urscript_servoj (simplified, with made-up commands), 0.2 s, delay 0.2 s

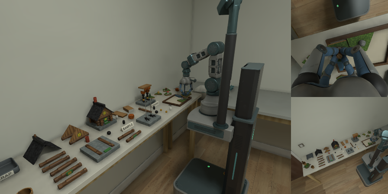R joints 78 -67 -5 131 0 54 -42, 358 -212 56, 0 0 -100, 86 52 0, 13, tips 0 -16 156, 16 0 158, 0 16 157, -17 0 157. Torso joints 532. Base. Camera -292 1153 562, 60 -73 -34, -78 -62 -4
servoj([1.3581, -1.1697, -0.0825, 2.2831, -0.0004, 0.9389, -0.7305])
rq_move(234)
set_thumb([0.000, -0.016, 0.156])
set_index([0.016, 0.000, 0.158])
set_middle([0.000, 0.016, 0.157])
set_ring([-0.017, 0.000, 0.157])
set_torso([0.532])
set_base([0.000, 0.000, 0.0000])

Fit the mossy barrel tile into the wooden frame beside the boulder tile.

servoj([1.3565, -1.1665, -0.0691, 2.2944, -0.0012, 0.9140, -0.7302])
rq_move(255)
set_thumb([0.000, -0.007, 0.151])
set_index([-0.003, 0.000, 0.147])
set_middle([0.000, -0.003, 0.147])
set_ring([0.002, 0.000, 0.147])
set_base([0.000, 0.000, -0.0001])
